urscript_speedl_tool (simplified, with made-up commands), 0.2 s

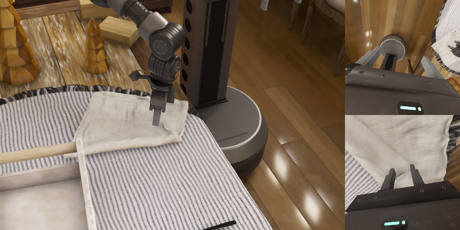R -15 999 1066, -8 100 1, 10 0 99, 40. L 345 686 1238, 0 100 0, -92 0 -40, 110. Camera 1037, 2 68 73, 100 -3 0

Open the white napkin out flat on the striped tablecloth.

right: speedl(in_tool([-0.001, -0.007, 0.008, 0.00, 0.00, 0.00]), a=5)
right: rq_move(163)
left: speedl(in_tool([0.000, 0.000, 0.000, 0.00, 0.00, 0.00]), a=5)
left: rq_move(0)
